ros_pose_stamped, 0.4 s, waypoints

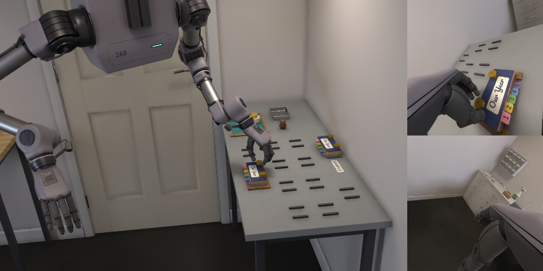R 304 -370 1028, 0 0 -100, 100 0 0, 96, tips 15 -12 123, 26 105 124, 5 106 125, -16 106 122, -40 102 103. L 165 388 855, 0 -1 -100, -91 -41 1, 32, tips 15 -23 124, 23 -70 126, 5 -70 125, -11 -40 66, -27 -38 59. Base. Camera 1332 -520 1709, -78 45 -45, 53 84 -8
right_pose: {position: {x: 0.3040, y: -0.3701, z: 1.0282}, orientation: {x: 0.707, y: 0.707, z: 0.000, w: 0.000}}
right_gripper: {position: 0.0960}
right_thumb: {thumb_x: 0.0150, thumb_y: -0.0121, thumb_z: 0.1231}
right_index: {index_x: 0.0259, index_y: 0.1054, index_z: 0.1244}
right_middle: {middle_x: 0.0050, middle_y: 0.1063, middle_z: 0.1253}
right_ring: {ring_x: -0.0161, ring_y: 0.1062, ring_z: 0.1217}
right_little: {little_x: -0.0397, little_y: 0.1020, little_z: 0.1032}
left_pose: {position: {x: 0.1652, y: 0.3883, z: 0.8555}, orientation: {x: 0.841, y: -0.542, z: 0.001, w: 0.005}}
left_gripper: {position: 0.0317}
left_thumb: {thumb_x: 0.0152, thumb_y: -0.0235, thumb_z: 0.1245}
left_index: {index_x: 0.0226, index_y: -0.0704, index_z: 0.1258}
left_middle: {middle_x: 0.0050, middle_y: -0.0699, middle_z: 0.1251}
left_ring: {ring_x: -0.0113, ring_y: -0.0405, ring_z: 0.0657}
left_little: {little_x: -0.0271, little_y: -0.0380, little_z: 0.0591}
base: {forward: 0.0000, left: 0.0000, turn_left: 0.000}

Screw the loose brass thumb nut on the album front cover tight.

right_pose: {position: {x: 0.3042, y: -0.3701, z: 1.0282}, orientation: {x: 0.707, y: 0.707, z: 0.000, w: 0.000}}
left_pose: {position: {x: 0.1655, y: 0.3883, z: 0.8553}, orientation: {x: 0.992, y: -0.126, z: 0.001, w: 0.001}}
left_gripper: {position: 0.0316}
left_thumb: {thumb_x: 0.0157, thumb_y: -0.0236, thumb_z: 0.1244}
left_index: {index_x: 0.0229, index_y: -0.0709, index_z: 0.1258}
left_middle: {middle_x: 0.0050, middle_y: -0.0699, middle_z: 0.1250}
left_ring: {ring_x: -0.0116, ring_y: -0.0409, ring_z: 0.0646}
left_little: {little_x: -0.0274, little_y: -0.0380, little_z: 0.0585}
base: {forward: 0.0001, left: 0.0000, turn_left: 0.000}
